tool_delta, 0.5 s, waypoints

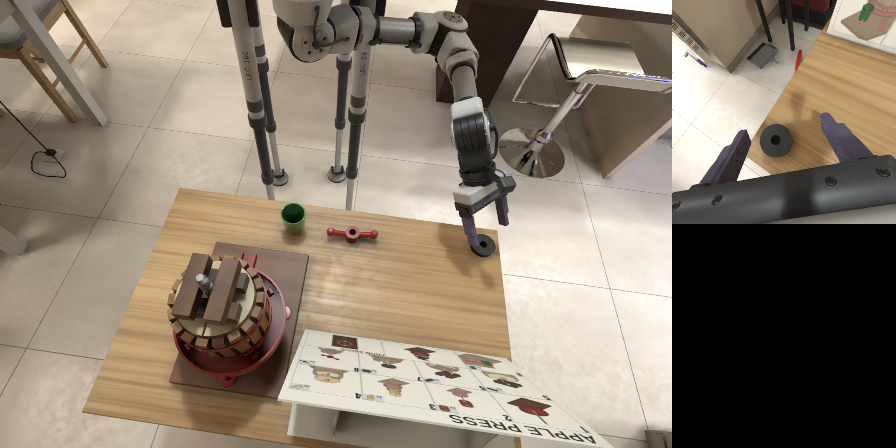R 362 666 379, 36 76 -53, -83 0 -56, 84. Base. Camera 1504, 4 86 50, 100 -4 0

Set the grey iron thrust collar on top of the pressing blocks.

R495474518502501498500 B500500500
